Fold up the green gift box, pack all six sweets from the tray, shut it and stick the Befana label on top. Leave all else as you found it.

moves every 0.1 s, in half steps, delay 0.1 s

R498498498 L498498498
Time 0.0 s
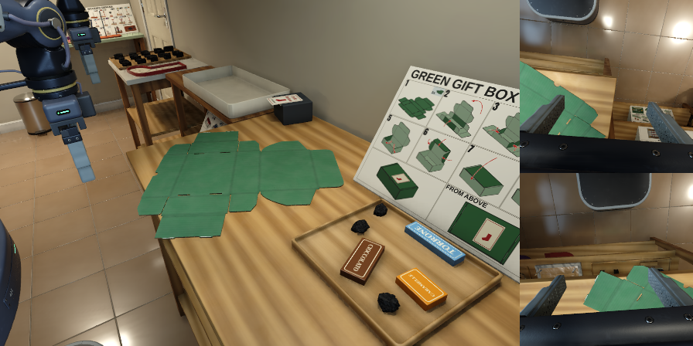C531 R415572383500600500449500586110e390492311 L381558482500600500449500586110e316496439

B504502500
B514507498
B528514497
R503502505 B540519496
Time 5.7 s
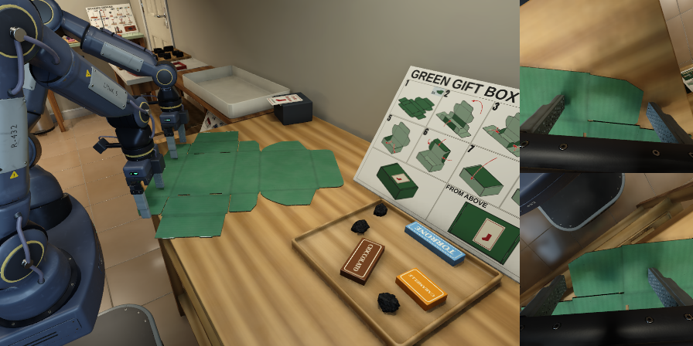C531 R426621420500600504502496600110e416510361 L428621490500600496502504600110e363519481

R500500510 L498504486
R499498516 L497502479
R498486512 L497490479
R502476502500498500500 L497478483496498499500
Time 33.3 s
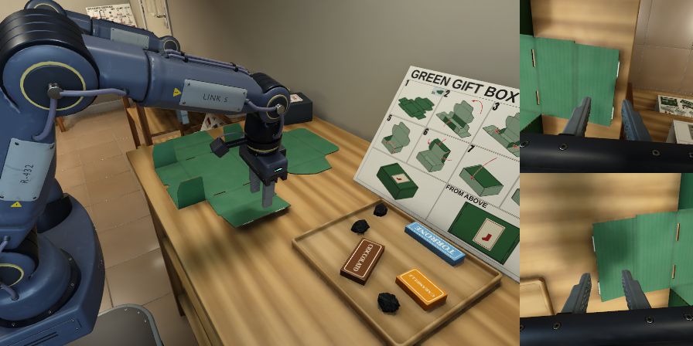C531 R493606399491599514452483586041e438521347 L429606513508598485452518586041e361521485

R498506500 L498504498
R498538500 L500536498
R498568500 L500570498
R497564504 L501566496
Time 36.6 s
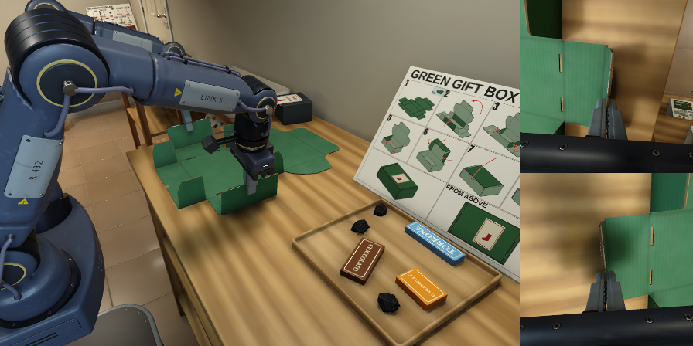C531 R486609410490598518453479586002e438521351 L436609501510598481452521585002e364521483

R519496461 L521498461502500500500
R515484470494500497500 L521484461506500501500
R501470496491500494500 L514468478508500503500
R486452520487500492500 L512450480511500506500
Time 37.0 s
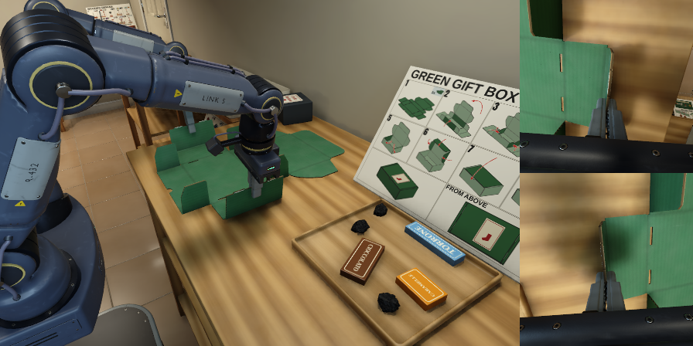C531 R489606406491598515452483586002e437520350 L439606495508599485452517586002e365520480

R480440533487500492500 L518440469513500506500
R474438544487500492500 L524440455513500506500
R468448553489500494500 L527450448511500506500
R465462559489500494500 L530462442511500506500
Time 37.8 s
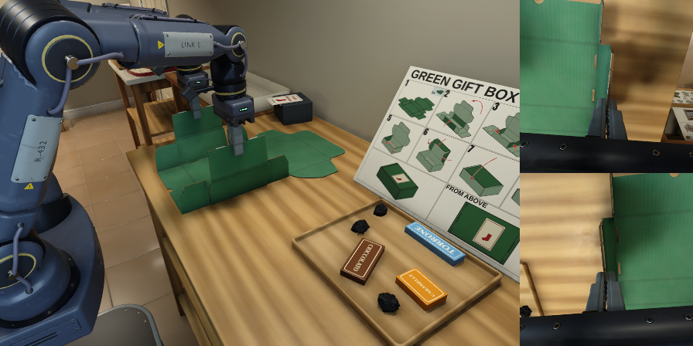C531 R480590421502600496452504587002e431517362 L448590479498600504451496587002e373517468

R510510479509500506500 L486510522491500494500
R519518463513500506500 L477518537487500492500
R522522457513500506500 L477524541487500492500
R516516464510500504500 L478518535491500494500
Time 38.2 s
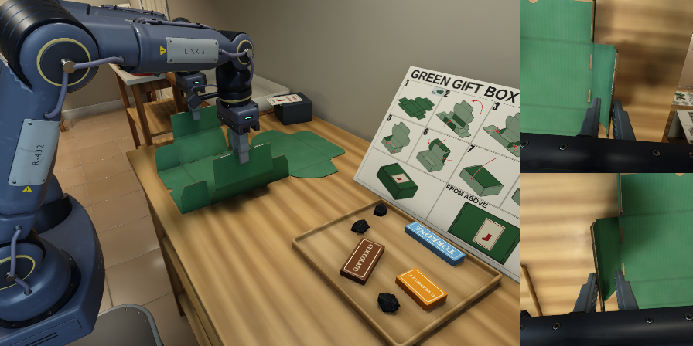C531 R484593415498600503452497587026e432518357 L445593485502600497451503587026e369517472

R510506475508500503500 L484506524494500497500
R506470487 L492470513496500497500
R499436492500496500540 L498436502498504498481
R478440500500478498540 L515442474499520492500
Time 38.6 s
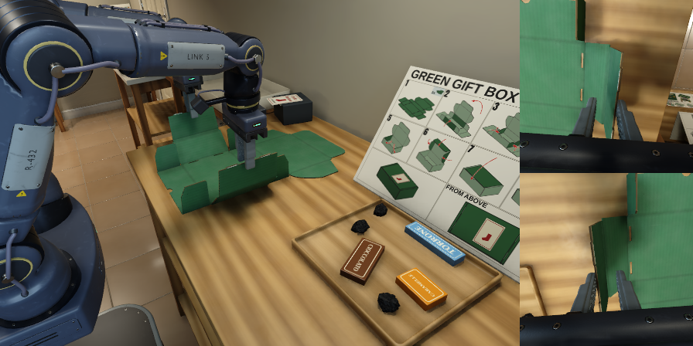C531 R485588412497600506451493587026e431517354 L443588489503600494453507588026e366517473

R458468507498458498540 L533470447498540487500
R452486508498450498540 L544486434498550486500
R450486510498448498540 L548488433499552484500
R450484508498448498540 L544490431499550484500
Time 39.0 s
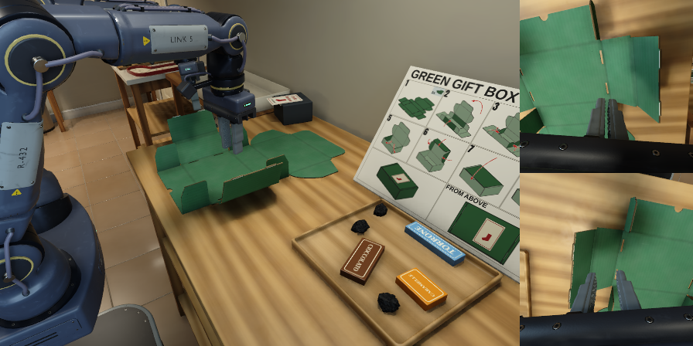C531 R476583414497600504424495565026e428514351 L452583476511599490485511598004e368517472

R450486508498448498540 L540496434497550483500
R452494506500446498540 L537512437497552483500
R455504502500446498540 L535530441497552483500
R462516497498448498534 L528544446497550483500
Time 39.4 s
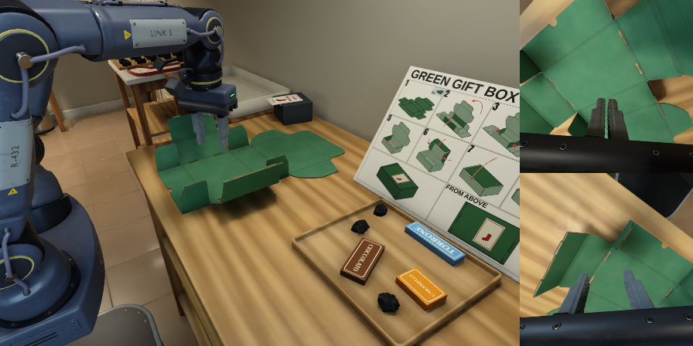C531 R466582415497600503405497531060e424513348 L460586463518597483524513596004e372519472

R466528494498448498500 L525552448497550483500
R471536491500450498500 L525552448499550482500e527526521
R471540489500448498500 L525554448499550484500e533530522
R472540487498448498500 L523554447497550483500
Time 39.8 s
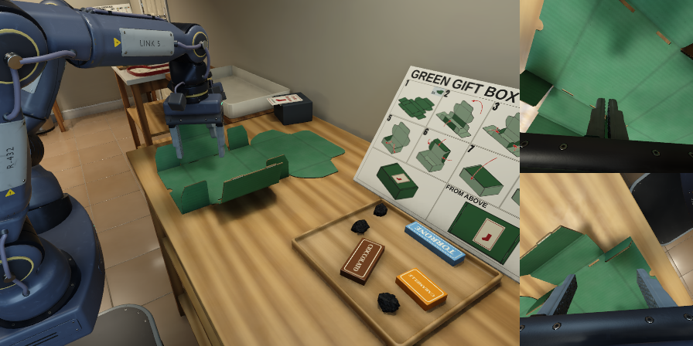C531 R460589413498600501400498492080e423512346 L466597452521594474559509580004e378524476

R472542487498448498500 L525556448497552483500
R472542487498448498500 L523554447497550483500
R473538489500452498500 L523548451499546484500
R483524493500470498500 L514530468498530489500
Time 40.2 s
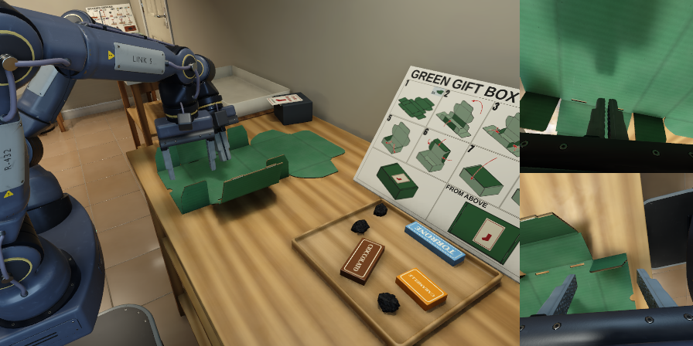C531 R454598411500600500410500456080e423512344 L471609441520591464585502553004e387532479

R492506497500488500500 L502510488499510496500
R496498499500498500500
hold
R498504500 L500502500500500500500
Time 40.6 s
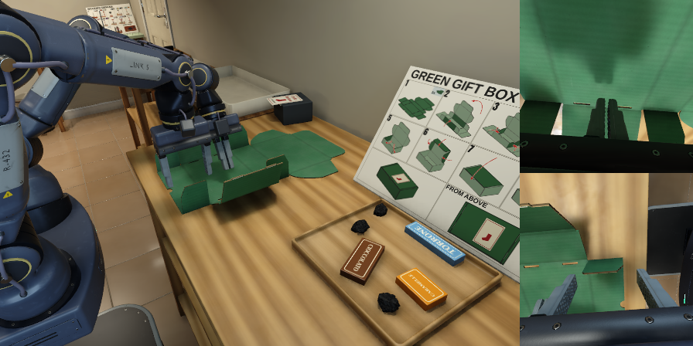C531 R453599411500600500413500451080e423512344 L472610439520591463587500549004e388533479

R500528500 L500524500
R502554500 L500546500
R502560500 L500546500
R502552500 L498532500
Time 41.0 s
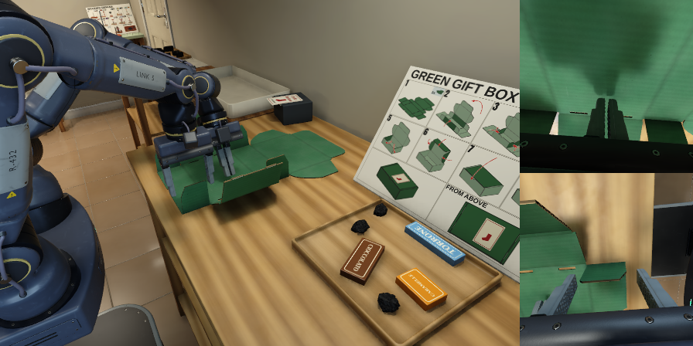C531 R454609411500600500413500451080e427514347 L472618439520591463587501549004e390536480

R504532501 L498518500
R507510505 L498512500
R513486508
R520470512
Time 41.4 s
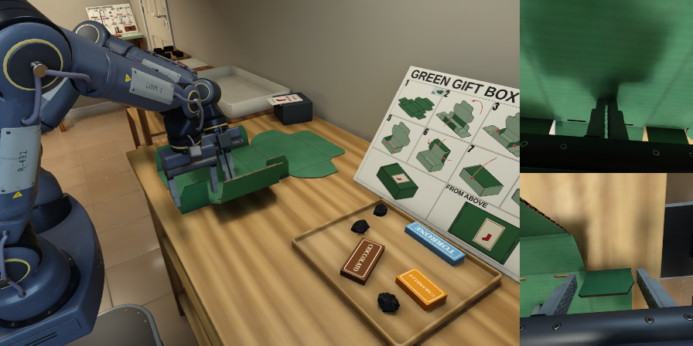C531 R456612412500600500413500451080e429515349 L472620439521590463587500549004e390537480

R526462515 L498512500502500500500
R535460520
R546464526e522514514
R553472532
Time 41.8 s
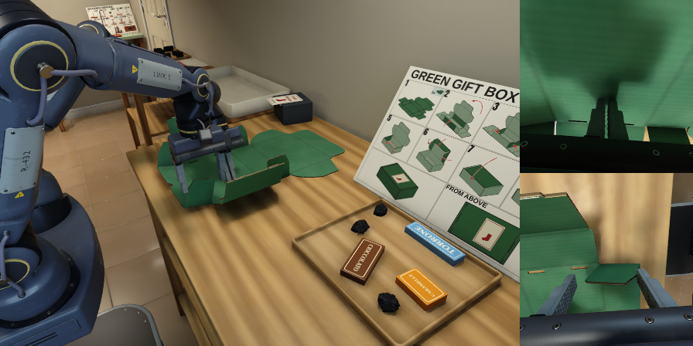C531 R462604416499600499413499451081e431516350 L473619439522590463587499549004e390537480

R557488532
R557498532
R556510530
R547520524501500496486
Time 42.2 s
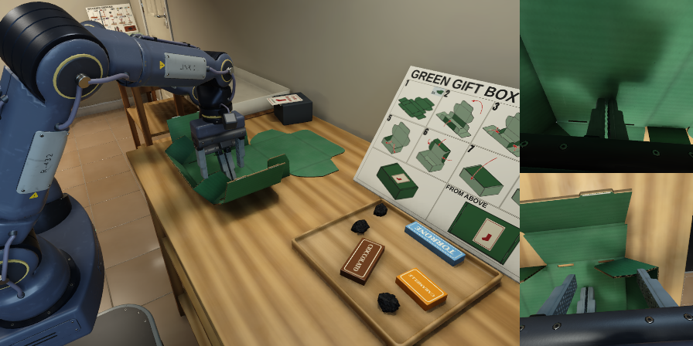C531 R474601422498600499413498451080e438521357 L473620439522591463587499549004e390537480

R534528516
R519530509 L494504497500502502540
R508522503503500496500 L491470494
R498516498 L485430491
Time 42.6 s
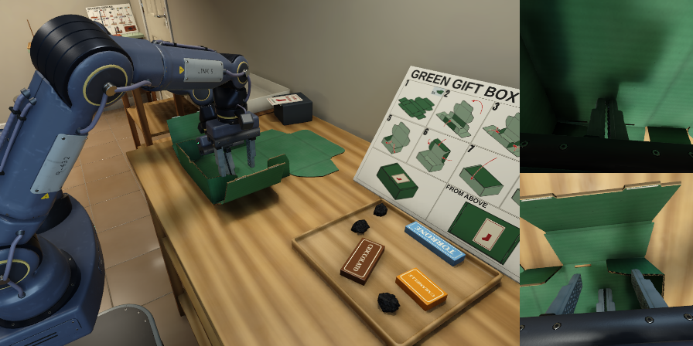C531 R479604425499600499413499451066e441524360 L472619439521591463587500548004e390537480

L472400483
L457402476
L439422465
L428448459
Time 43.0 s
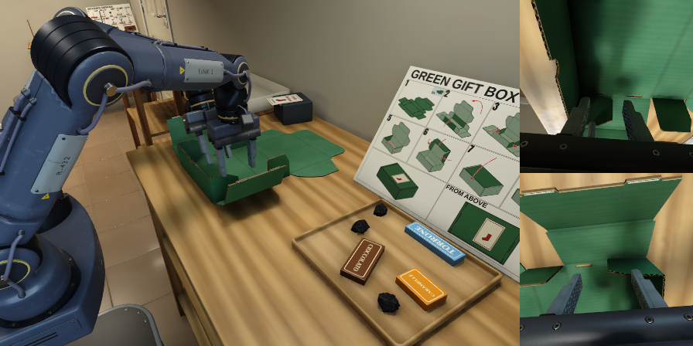C531 R479604425499600500413499451066e441524360 L466600436521591463587499548044e382528478

L439486465
L457514476500500500492
L480542488
L494554497500500500460
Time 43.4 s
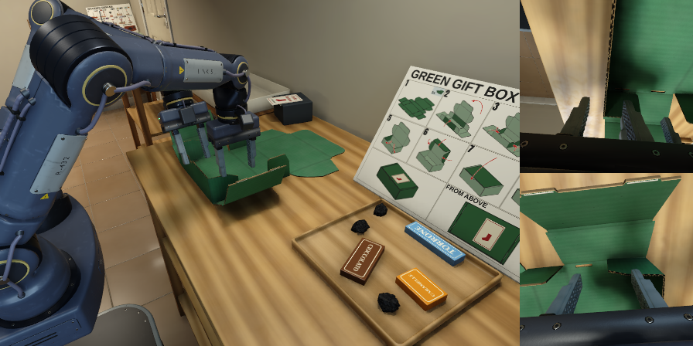C531 R479604425499600500413499451066e441524360 L454601429521591463587499549044e373521477

L500552500500500502460
L500540500500500500468
L498520500
R496510497500500498514
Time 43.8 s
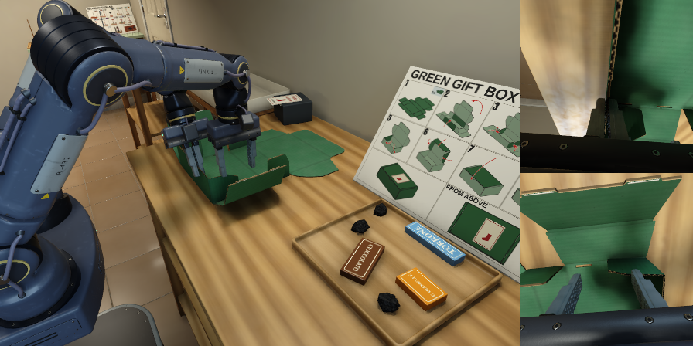C531 R479604425499600500413499451066e441524360 L455609429521590463587499549003e376524478

R510482504
R526456513
R557458532
R585486549
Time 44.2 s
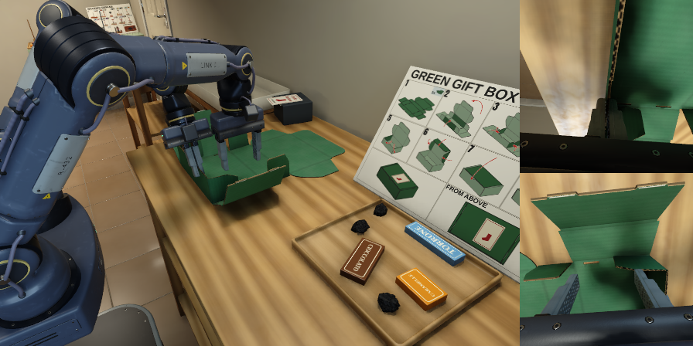C531 R485598428500600500413500451080e443526364 L455609429522590464587498549003e375523477

R594506555 L498508500
R591506550 L496510499
R559504533
L496512499
